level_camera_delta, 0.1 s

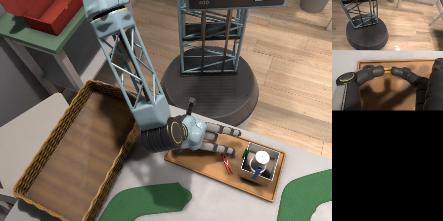R 44 863 415, 39 81 44, 86 -15 -49, 14, tips 0 -20 157, 30 122 159, 0 18 160, -30 123 159. Camera 889, -7 87 49, 100 9 0

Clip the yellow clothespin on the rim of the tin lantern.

R501501493499504500501t500500501i500503497m500500500r500503498
